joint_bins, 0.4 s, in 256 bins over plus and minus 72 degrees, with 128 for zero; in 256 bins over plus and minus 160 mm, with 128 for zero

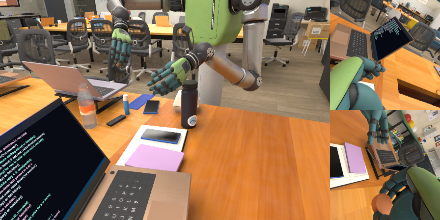R joints 91 40 -100 104 70 -32 -1, 583 -35 272, 37 6 -93, 31 93 18, 30, tips 15 23 124, 21 69 126, 3 68 126, -12 63 122, -28 64 109. L joints 8 12 -8 118 5 -54 84, 596 171 250, 63 -64 -43, -71 -70 -1, 96, tips 15 9 124, 21 -103 125, 4 -102 125, -12 -103 122, -28 -102 104. Camera 1053 717 489, -61 -65 -45, -72 69 -2

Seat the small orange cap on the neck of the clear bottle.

135 143 135 127 188 105 56 41 128 128 128 128 128 128 128 128 128 128 128 128 128 128 128 143 128 97 114 102 126 160 255 128 128 128 128 128 128 128 128 128 128 128 128 128 128 128
